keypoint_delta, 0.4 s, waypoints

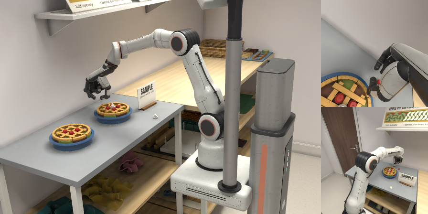R -342 637 1817, 0 100 -4, -91 2 41, 13, tips 24 42 154, 25 91 157, 9 62 105, -14 57 94, -30 55 84. Base. Camera 1564, -1 35 94, 100 4 0

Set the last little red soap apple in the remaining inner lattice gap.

R507527557507501512495500505t500499500i499501500m500500500r500500499l500500500 B500500500
